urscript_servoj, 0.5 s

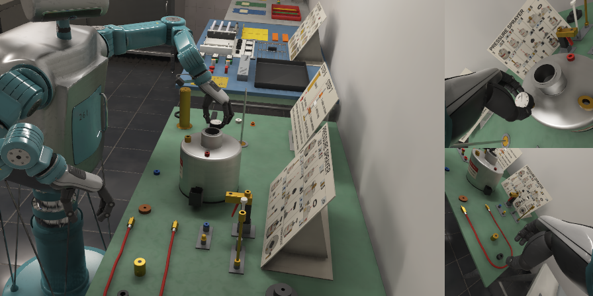R joints -22 54 60 132 90 -89 -15, 329 -416 237, 0 0 -100, 87 50 0, 40, tips 15 19 124, 21 74 125, 4 74 125. L joints 103 57 -95 125 56 -70 66, 503 199 210, -1 1 -100, -99 16 1, 35, tips 16 -22 124, 24 -72 125, 6 -72 125. Torso joints 241. Base. Camera 723 -1173 868, -12 87 -48, 98 17 6
servoj([-0.3788, 0.9373, 1.0438, 2.3022, 1.5734, -1.5595, -0.2687]) # right
rq_move(149) # right
set_thumb([0.015, 0.019, 0.124]) # right
set_index([0.021, 0.074, 0.125]) # right
set_middle([0.004, 0.074, 0.125]) # right
servoj([1.7922, 0.9865, -1.6583, 2.1846, 0.9736, -1.2212, 1.1586]) # left
rq_move(161) # left
set_thumb([0.016, -0.022, 0.124]) # left
set_index([0.024, -0.072, 0.125]) # left
set_middle([0.006, -0.072, 0.125]) # left
set_torso([0.241])
set_base([0.000, 0.000, 0.0000])

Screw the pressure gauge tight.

servoj([-0.3806, 0.9358, 1.0384, 2.3014, 1.5685, -1.5561, -0.2711]) # right
rq_move(150) # right
set_thumb([0.015, 0.020, 0.124]) # right
servoj([1.7639, 1.0481, -1.6326, 1.9029, 1.7098, -0.8887, -0.2558]) # left
rq_move(201) # left
set_thumb([0.016, -0.034, 0.121]) # left
set_index([0.023, -0.065, 0.124]) # left
set_middle([0.006, -0.064, 0.123]) # left
set_torso([0.242])
set_base([0.000, 0.000, -0.0001])
